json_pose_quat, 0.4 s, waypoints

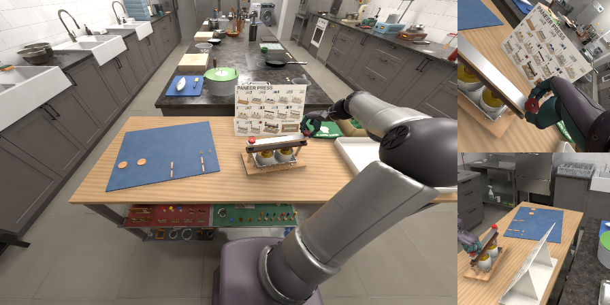R 573 -219 1039, -1 0 -100, 93 37 -1, 26, tips 15 25 124, 24 65 125, 6 66 125, -9 40 60, -21 40 54. Base. Head 0 48. Camera 21 152 1511, 67 0 -74, 0 -100 0
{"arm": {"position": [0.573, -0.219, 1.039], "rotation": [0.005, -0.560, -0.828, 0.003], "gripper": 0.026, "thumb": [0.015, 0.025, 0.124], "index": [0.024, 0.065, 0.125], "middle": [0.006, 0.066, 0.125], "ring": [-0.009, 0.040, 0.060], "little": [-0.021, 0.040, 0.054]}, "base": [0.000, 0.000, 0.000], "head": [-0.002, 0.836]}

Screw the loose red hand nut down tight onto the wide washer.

{"arm": {"position": [0.572, -0.219, 1.039], "rotation": [0.002, -0.851, -0.526, -0.002], "gripper": 0.010, "thumb": [0.020, 0.064, 0.107], "index": [0.021, 0.046, 0.118], "middle": [0.006, 0.045, 0.115], "ring": [-0.010, 0.041, 0.057], "little": [-0.021, 0.041, 0.052]}}
